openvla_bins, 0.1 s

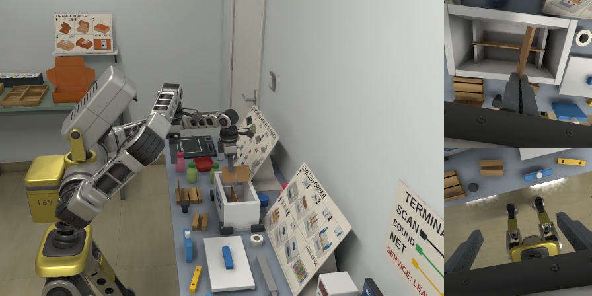R -166 13 1452, -3 90 44, 16 43 -89, 110. L 35 79 1667, 6 90 44, 4 43 -90, 2. Base. Camera 1019, 3 -90 -44

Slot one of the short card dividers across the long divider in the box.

128 128 128 128 128 128 255 129 132 129 128 123 125 0 128 128 128
